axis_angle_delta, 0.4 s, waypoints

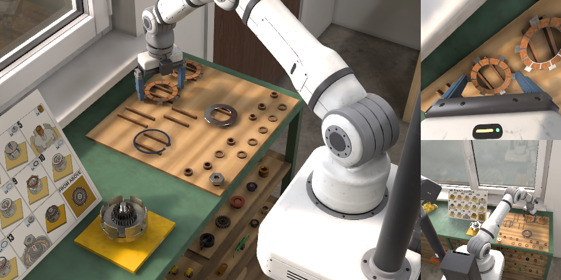R 680 -246 26, 0 1 -100, -51 -86 -1, 110. Base. Camera -191 1011 1192, 37 -65 -66, -86 -51 2

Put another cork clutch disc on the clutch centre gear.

position: 0.0 0.1 0.1; gripper: 10.1
base: 0.0 0.0 0.0
